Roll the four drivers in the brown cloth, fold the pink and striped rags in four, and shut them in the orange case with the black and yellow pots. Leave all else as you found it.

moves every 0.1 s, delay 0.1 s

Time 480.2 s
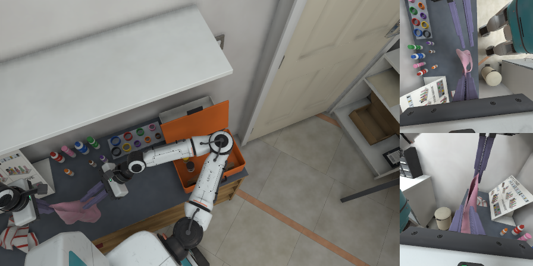C567 R394749281423543452448501585018e519719328 L372736274500600500547500412002e343679206

hold
R498500499
R493500496
R487501493
R483502491
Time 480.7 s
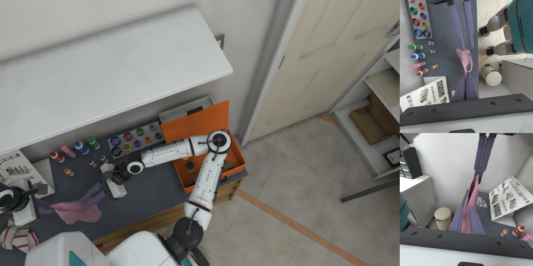C567 R392749279423542452448501585018e517719329 L372736274500600500547500412002e343679206

R481501490
R483502491e478491505
R487503493e482491503
R492504495
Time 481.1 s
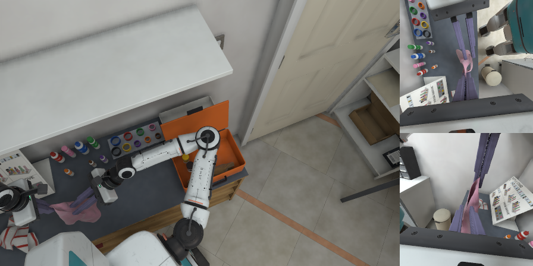C567 R384750275423542452448501585018e508716332 L372736274500600500547500412002e343679206

R496506497
R499510497500499500500
R501514498500498500500
R501518498
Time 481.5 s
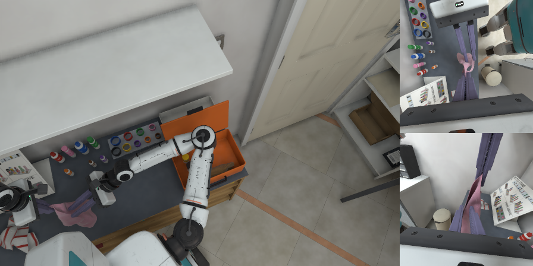C567 R383754273424542451447501585018e504716332 L372736274500600500547500412002e343679206

R501520499500499500500
R500520499500498500500
R500519499500498500500
R501519499500498500500
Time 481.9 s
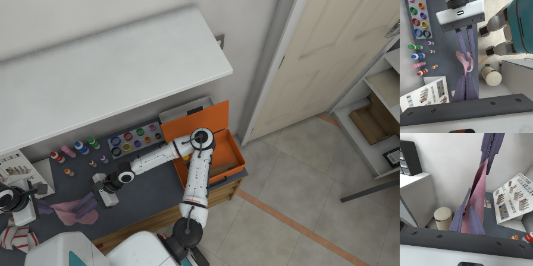C567 R383762273425542449445501583018e503722333 L372736274500600500547500412002e343679206

R500518500
R500518500500499500500
R500516500500498500500
R501512500e499505500
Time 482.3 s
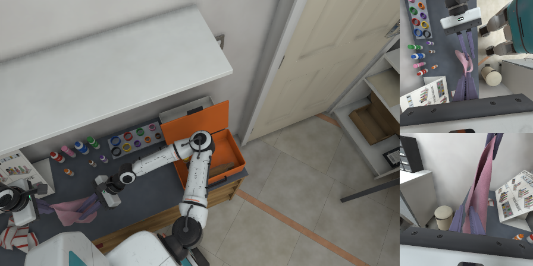C567 R383770273426542448443501582018e503728332 L372736274500600500547500412002e343679206

R500507500e498501500
R500503500
hold
L500500500
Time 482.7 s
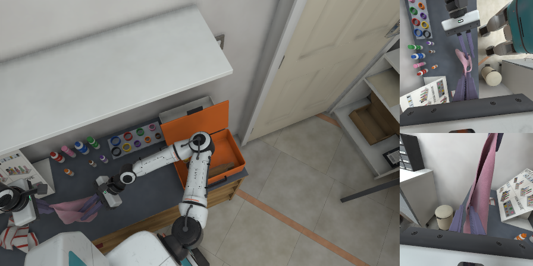C567 R383773273426542447442501581018e502730332 L372735274500600500547500412002e343679206

hold
hold
hold
hold
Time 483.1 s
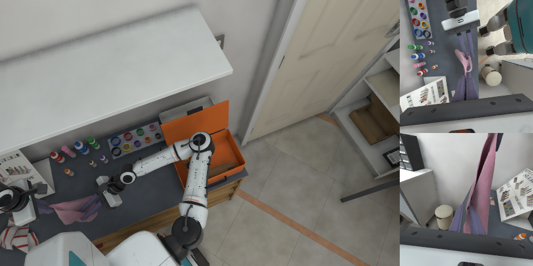C567 R383773273426542447442501581018e503730332 L372735274500600500547500412002e343679206

hold
hold
hold
hold
hold
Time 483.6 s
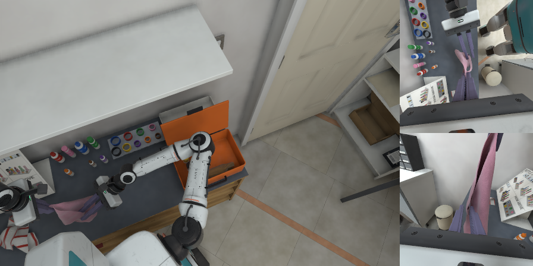C567 R383773273426542447442501581018e503730332 L372735274500600500547500412002e343679206

R500500500500500500494
hold
hold
R500500499500500500496
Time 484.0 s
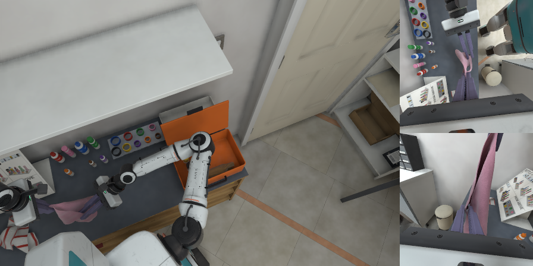C567 R383773273426542447442501581012e503730332 L372735274500600500547500412002e343679206

hold
R500500500500500500497
hold
hold
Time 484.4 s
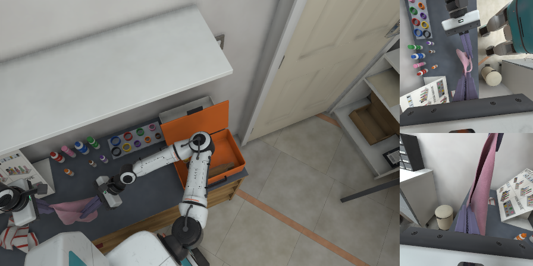C567 R383773273426542447442501582002e502730332 L372735274500600500547500412002e343679206

hold
R500500500500500500497
hold
hold
R500500500500500500504
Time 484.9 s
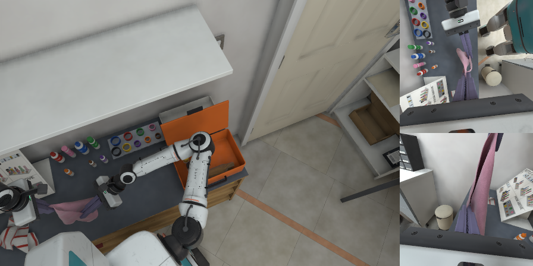C567 R383773273426542447442501582002e503730332 L372735274500600500547500412002e343679206

hold
R502500501501500499500
R508499506503500496500 L501501500
R516497510505501493500 L503503500500501500500
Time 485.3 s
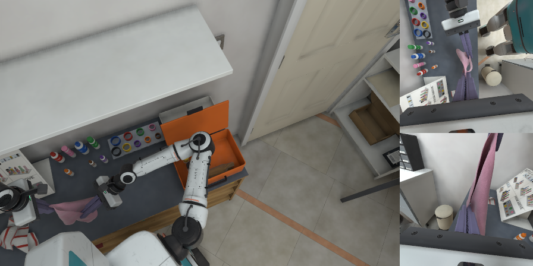C567 R383773273426543448442501582002e503729332 L372735274500600500547500412002e343679206

R523495514507502490500 L505504500
R527494517508502488500 L506505500500501500500
R528494517508502487500e516474495 L506505500500501500500
R528494516508502487500 L506505500500502500500
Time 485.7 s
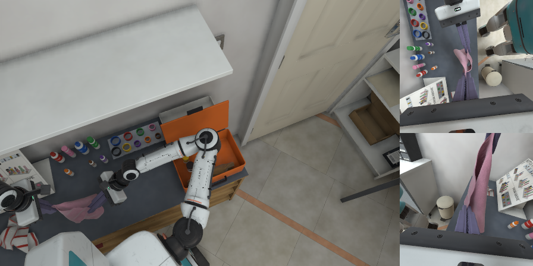C567 R392771279432557454444500583002e509720331 L373737274500600500546500411002e343679207

R527493514508502486500 L506506500
R526492513508502486500 L506506500500501500500
R526492511508502487500 L506506501500501500500e502498502
R526491509507503487500 L507507501
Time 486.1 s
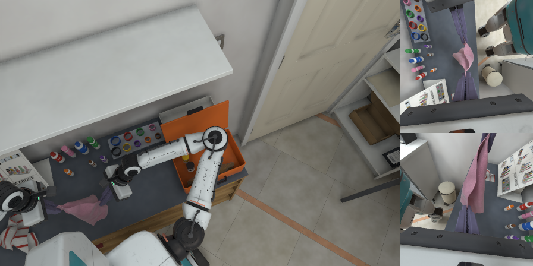C567 R404768286444575465447500585002e514711329 L376740274500600500544500410002e343680208

R525491509507503486500 L508507500500502500500
R525491508507503486500 L507508500
R524490507506504486500 L508508501500502499500
R524489507506504486500e495480496 L509508501
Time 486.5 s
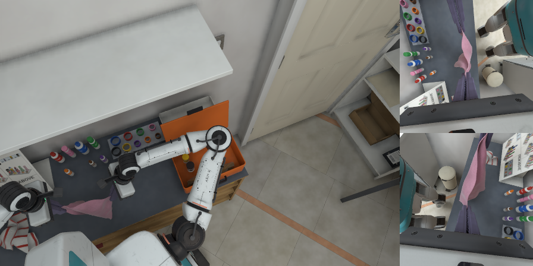C567 R415764290458588476451501587002e515704328 L379743275499600500542500409002e344680209

R524489507506503486500 L509508501500502500500
R523488506506503486500 L509508500
R523488506506504486500 L509509501501502500500
R522488505507504487500 L509509501
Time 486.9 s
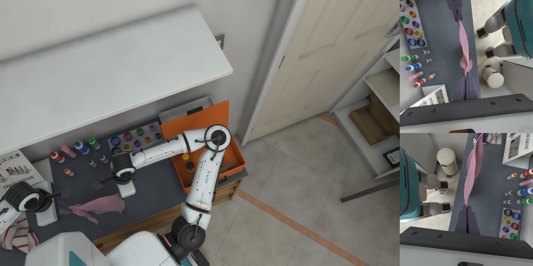C567 R426759293476596486457502590002e513696326 L383746275500600500540500408002e344681211

R522487504507504487500 L510510501500502500500
R520487503506503487500 L510509501
R515490502504502490500 L507507501
R509494500503502494500 L504505500
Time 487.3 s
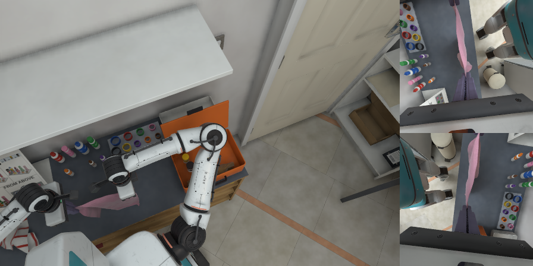C567 R435753295494600498462500593002e509689324 L387750276500600500537500407002e345682214

R504497500501501497500 L502502500500501500500e502497500
L501500500
hold
hold
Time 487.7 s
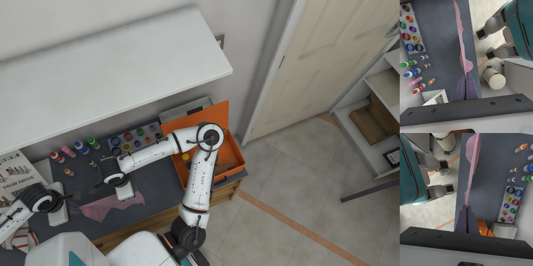C567 R438751295500600500463500593002e507687324 L388752276500600500537500407002e346681214

hold
hold
hold
hold
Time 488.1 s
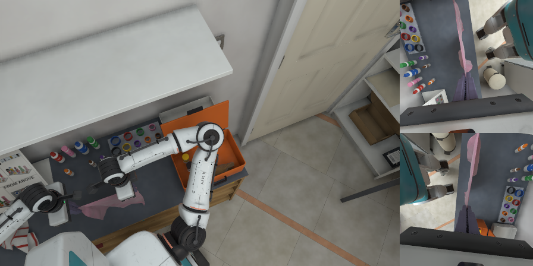C567 R437751295500600500463500593002e507687324 L389752276500600500537500407002e346681214

hold
hold
hold
hold
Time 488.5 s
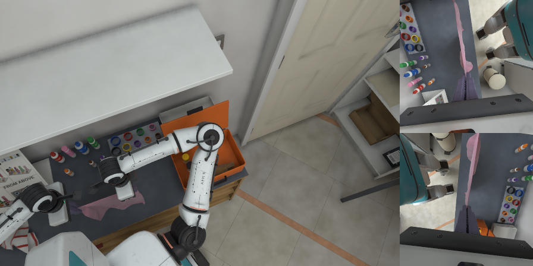C567 R437751295500600500463500593002e507687324 L389752276500600500537500407002e346681214

hold
hold
hold
hold
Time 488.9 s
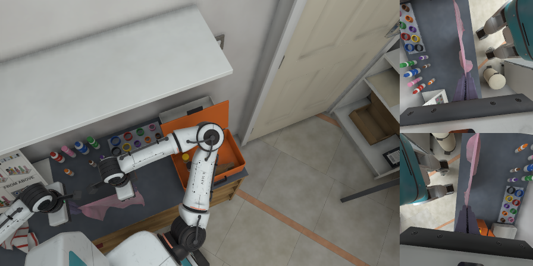C567 R437751295500600500463500593002e507687324 L389752276500600500537500407002e346681214

hold
hold
hold
hold
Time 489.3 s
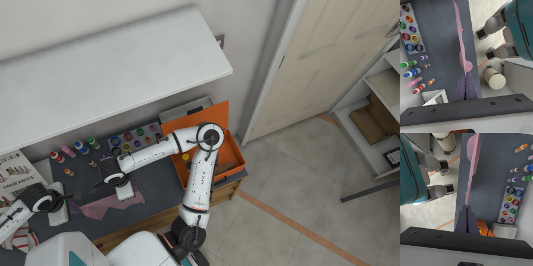C567 R437751295500600500463500593002e507687324 L389752276500600500537500407002e346681214

hold
hold
hold
hold
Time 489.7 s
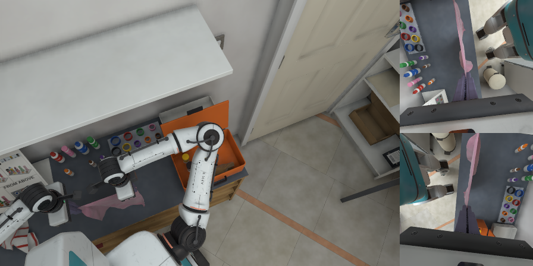C567 R437751295500600500463500593002e507687324 L389752276500600500537500407002e346681214

hold
hold
hold
hold
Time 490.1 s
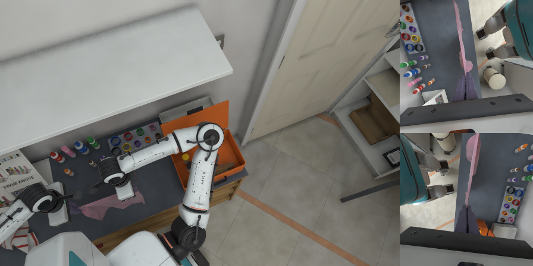C567 R437751295500600500463500593002e507687324 L389752276500600500537500407002e346681214

R500501499 L500501499
R502503494 L500503494
R504506489e501496498 L501505488
R506509486 L501508484
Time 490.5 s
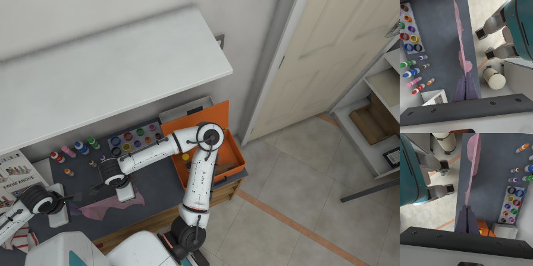C567 R438752294500600500463500593002e507687324 L389753274500600500537500407002e345681214

R506512485 L501512483
R504515490 L499516488
R502518496 L497518494
R502521500 L496520499
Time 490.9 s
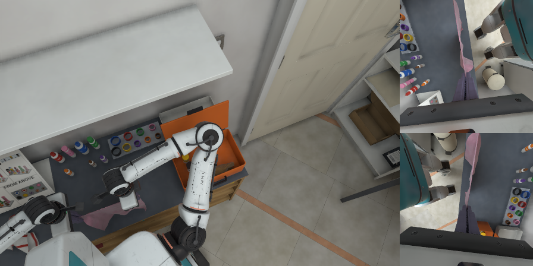C567 R440758288500600500463500593002e506686323 L389758268500600500537500407002e342683210

R501522503 L494522502
R500521506 L494521504e498508504
R499518509 L493517507e500506505
R498515514 L492514512e500507507
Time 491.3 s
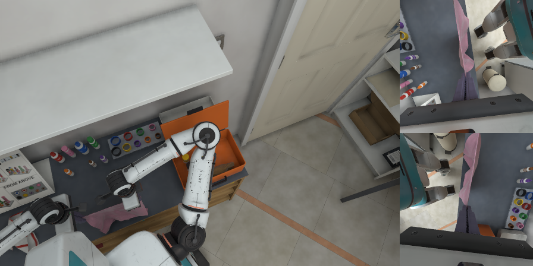C567 R439767290500600499463500593002e505690325 L388767269500600500537500407002e341687212

R496514518 L491513516e501508510
R495513521 L490513519
R495512522 L490512521
R495512521 L490511521
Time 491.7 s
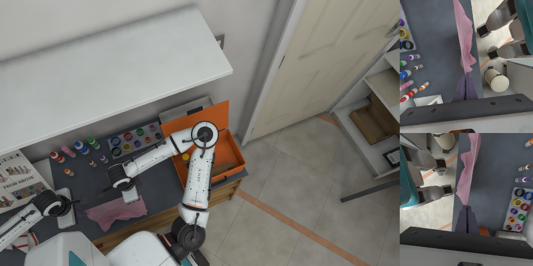C567 R436772297500600499463501593002e505694327 L385773276500600500537500407002e341690216

R495513521e499505502 L490512520
R495513520 L490512518
R495512519 L490512518
R496513519 L491512518
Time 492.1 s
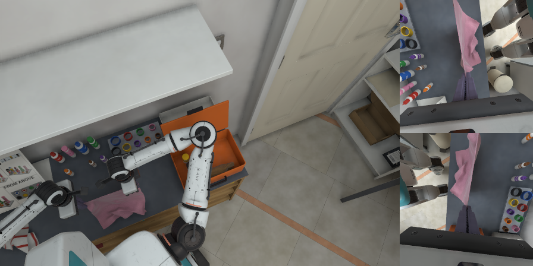C567 R433777305500600499463501593002e504697328 L382778284500600500537500407002e343695221

R496513519 L491512518
R496513519 L490513518e506507510
R495513519 L490512518
R495513520 L490512518
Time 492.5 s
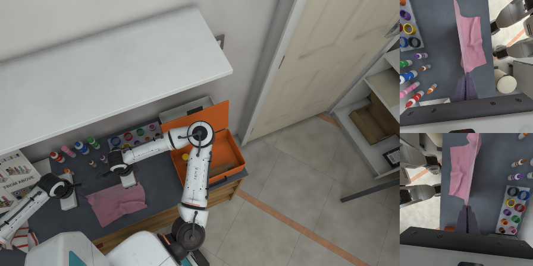C567 R430783312500600499463501593002e502700330 L379783292500600500537500407002e345699226

R496512520 L490512518
R496512520 L490511518
R496512519e495504502 L490511518
R495512519e492501501 L490511518
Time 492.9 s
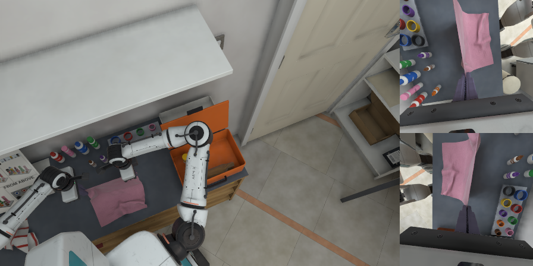C567 R427788320500600499463501593002e500703331 L376788300500600500537500407002e348704231

R495512520e493505502 L490511519
R496512520e494506502 L490511519
R496511520 L490510518
R497509516 L492508514
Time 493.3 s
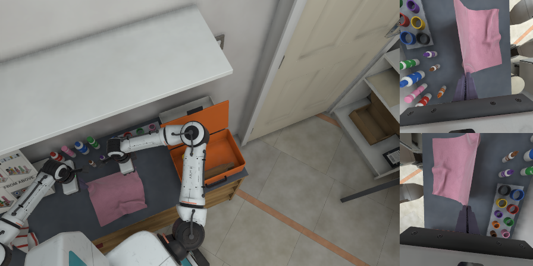C567 R424792328500600499463501593002e497704331 L373793308500600500537499407002e352709236

R498506511 L493505510
R500503507 L495503505
hold
hold
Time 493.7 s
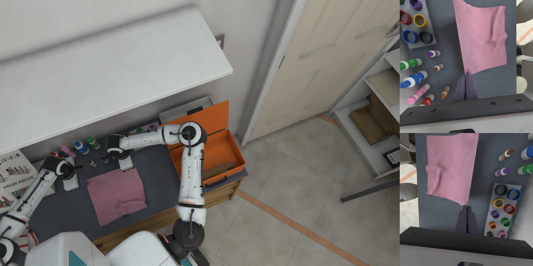C567 R422794332500600500463500593002e495706332 L371795311500600500537500407002e355712239

hold
R502500504501501500500 L496499503
R500500507502501500500 L495499506502500501500
R499500510504500500500 L495499509504500502500
R498500512505500501500 L494498512504499502500
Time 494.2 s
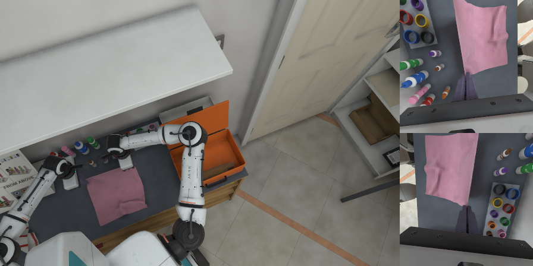C567 R422794333499600501464499593002e495706332 L371795312500600501536501407002e356713240

R497499513505500501500 L494498513504499502500
R498499514504500501500 L495499513505500502500
R497499514504500501500 L495499513505500502500
R497499513505500501500 L495498512504500502500
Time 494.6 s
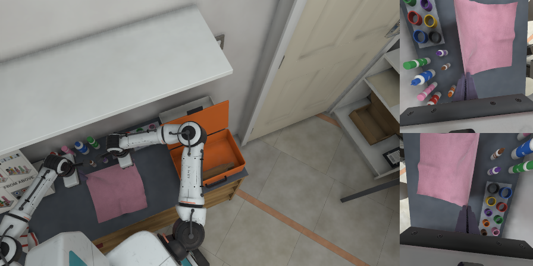C567 R420794338497600507463492593002e494705332 L370794318497600507537508407002e356713240

R498500511504500501500 L496498510504500502500
R499500508503500501500 L497499507e502496500
hold
hold
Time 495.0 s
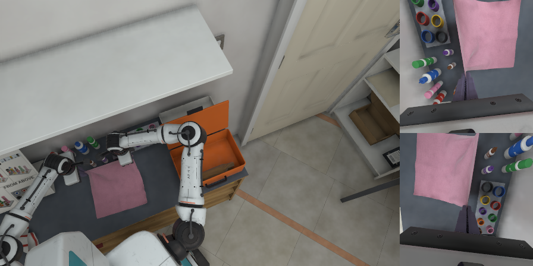C567 R419794342495599512463487592002e494706332 L368794322495599512536513408002e357712241

hold
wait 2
R502500496500501500500 L500499496
R504500491 L502500491
R506500485 L504499486
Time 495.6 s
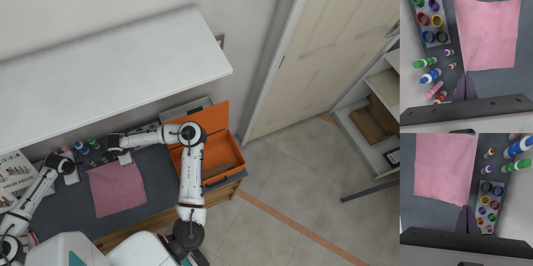C567 R419794341495599513464486592002e495705332 L369794321495599512536513408002e357712241

R507500481500501500500e505496499 L504499482500501500500
R507500480e503493498 L505500481
R507500480500501499500e502496499 L505500481500501500500
R507501479500501499500e501498499 L505501481500501500500
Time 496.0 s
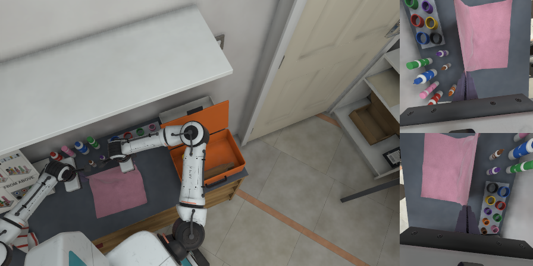C567 R422794334494599513465486593002e497704331 L371794314495599513535514407002e352709236

R507502479500502500500 L505501481500501500500
R507503480 L505503481500501500500
R508504480 L505504482500501500500
R507506480500501500500 L505505482499502500500
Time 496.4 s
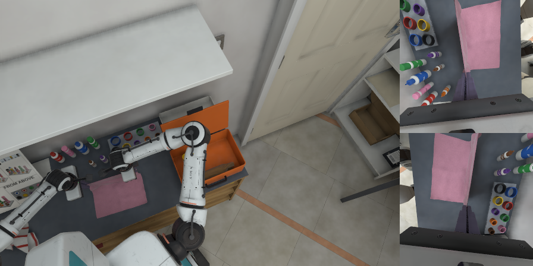C567 R425794325495599514467485593002e498703331 L374794306495599514534514407002e348706232

R507507480500502500500 L505506482e494496493
R506508481 L504508483500501500500e494494492
R506510481500501500500 L504509484501501500500
R506512482501501500500 L504511484
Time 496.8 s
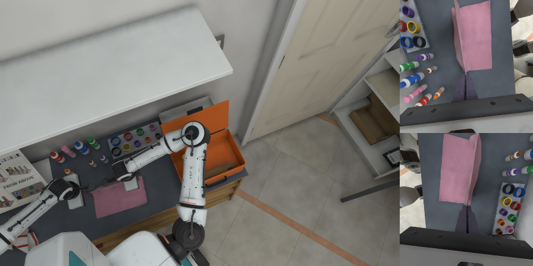C567 R428797316495599514468485594002e497704331 L376797299495599513532514406002e345704228

R505513483 L504513485501501500500
R505513484 L503514486
R505514485501501500500 L503515487
R505516487 L503516488501500501500
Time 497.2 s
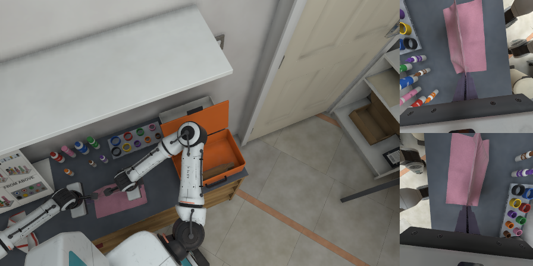C567 R430802309495599515469484594002e494706332 L378802292495599515531516406002e342705226

R504518488 L503517489
R504519488501500500500 L503518490
R504519489e487509501 L502519490500501500500
R503519491 L502519492
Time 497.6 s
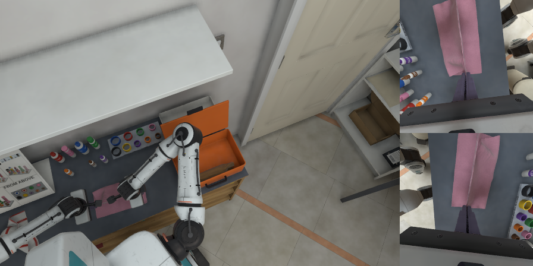C567 R432810303495599516470483594002e489710333 L380810287494599516531517406002e341708226

R502519492 L502519493e500508502
R502517495 L501516494e501504502
R502512497 L500511496e501505502
R501506499 L500505499e500503501
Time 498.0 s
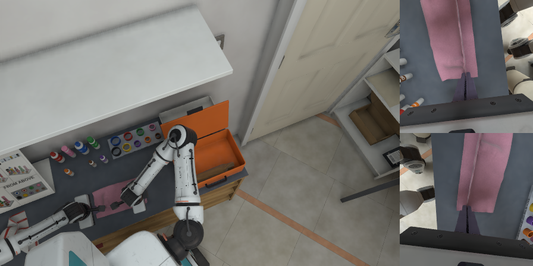C567 R433818300495598516470483594002e485715333 L381818284495599516530517406002e342711226

hold
hold
hold
R500500500500500500510 L499500500500500500510
R500500501500501500507 L499500500500500500507
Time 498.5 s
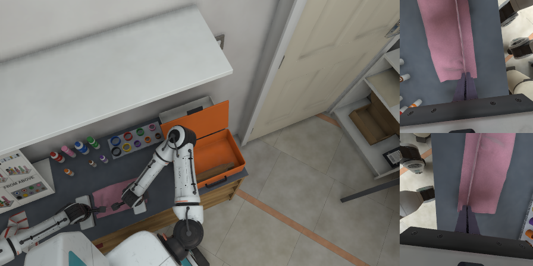C567 R433819299495599516470483594002e484716333 L381819284495599516530517406002e342712227

hold
R501500500500500500500
hold
hold
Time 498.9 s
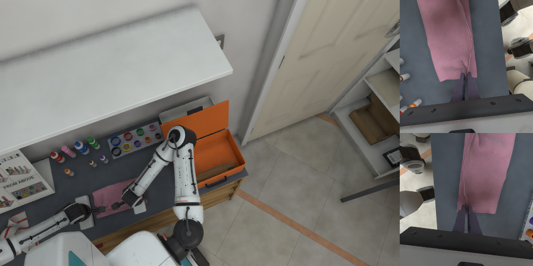C567 R433819299495599516471483594008e485716333 L381819284495599516530517406008e341712227

R499500500500500500508 L501499500500500500508
R499499500
hold
hold
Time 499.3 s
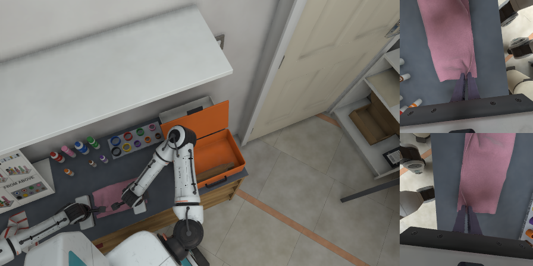C567 R433819299495599516471483594008e484716333 L381819284495599516530517406013e342712227

hold
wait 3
R500494500499500500503 L500494500500500500503
R500487500498500500509 L500487500499500499508
R500480500498500499500 L500481500497500499500
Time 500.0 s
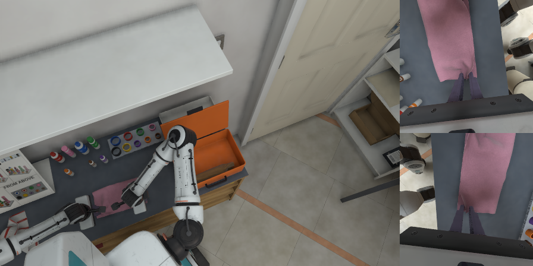C567 R433818299495599516471483594016e485715333 L381818284495599516530517406016e341711226

R500477500497500499514 L500478500496500499514
R500479501497500499500 L500479500497500499500
R500483501497501499500 L500482499497500499500
R499489501497507499500 L499486499
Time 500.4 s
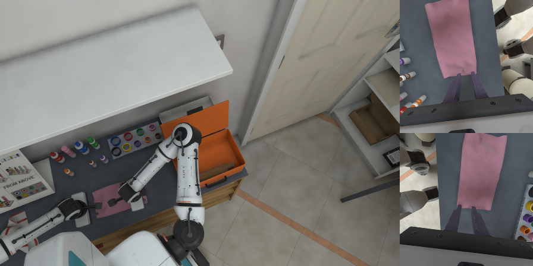C567 R433809299496599512471487595030e490710333 L381809284496599512530512405030e341707225

R498493501498513500504 L498489499498500500504
R497495501499516500500e496496499 L497490498498500500500
R495495502499517501500e494496498 L495491497
R493495501499517501500 L492492496499500499500
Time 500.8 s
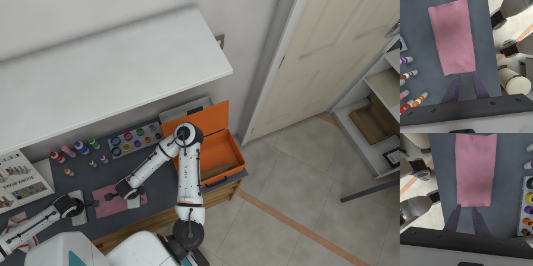C567 R432805300498600509486491599034e491708332 L380804283497600509530509405034e341705223

R492495500499516501504 L491492496499500499504
R491497499499516500500 L488492495499500500500e496492491
R489497499499517500500 L487492494499500500500
R487496499499517501500 L485492493499500500500
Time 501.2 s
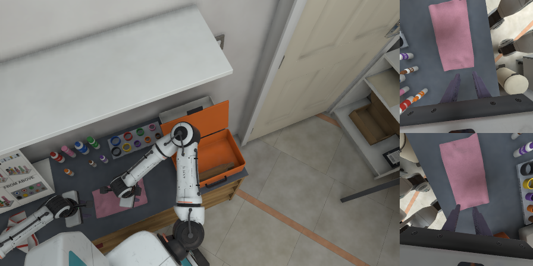C567 R429803300499600508511492599038e488707332 L376800281498600508530508405038e339703220

R486496499499516501505 L484493493498500500504
R485497499499516501500 L481493492
R483497499499517501500 L480494491499500500500
R481497498499517501500 L479495490499500499500
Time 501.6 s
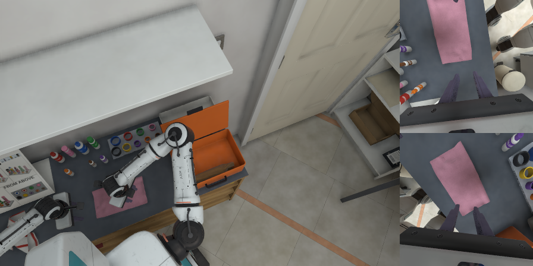C567 R423801299500600506536494593043e483707332 L369797278498600506530506405042e335701214

R480498497499516500504e481498497 L477495490499500499503
R479498498499516501500e481497496 L474495489499500500500
R478497498499516501500 L473495488498500500500
R477498497499516501500 L472496488
